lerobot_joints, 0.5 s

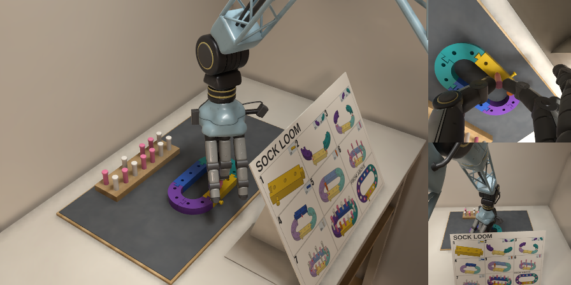R joints 26 49 6 95 -2 42 -154, 699 -242 85, -8 8 -99, -70 71 12, 9, tips 0 -18 175, 30 94 177, 0 14 177, -30 102 174. Torso joints 554. Base. Camera 205 522 823, 45 -67 -59, -82 -57 2
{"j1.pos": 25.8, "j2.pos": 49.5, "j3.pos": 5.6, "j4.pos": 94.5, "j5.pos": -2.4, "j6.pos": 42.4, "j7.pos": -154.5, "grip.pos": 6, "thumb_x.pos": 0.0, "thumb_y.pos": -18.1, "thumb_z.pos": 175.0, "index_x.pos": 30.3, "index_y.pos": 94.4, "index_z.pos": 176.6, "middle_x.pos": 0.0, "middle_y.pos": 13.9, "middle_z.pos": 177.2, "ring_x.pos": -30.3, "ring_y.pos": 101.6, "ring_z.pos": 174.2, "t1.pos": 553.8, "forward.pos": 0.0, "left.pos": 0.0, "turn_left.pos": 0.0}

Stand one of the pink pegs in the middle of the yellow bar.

{"j1.pos": 25.7, "j2.pos": 49.8, "j3.pos": 5.6, "j4.pos": 94.4, "j5.pos": -2.5, "j6.pos": 42.2, "j7.pos": -154.4, "grip.pos": 0, "thumb_x.pos": 0.0, "thumb_y.pos": -8.4, "thumb_z.pos": 171.1, "index_x.pos": 30.3, "index_y.pos": 94.3, "index_z.pos": 176.7, "middle_x.pos": 0.0, "middle_y.pos": -1.8, "middle_z.pos": 170.4, "ring_x.pos": -30.3, "ring_y.pos": 108.5, "ring_z.pos": 169.5, "t1.pos": 553.8, "forward.pos": 0.0, "left.pos": 0.0, "turn_left.pos": 0.0}
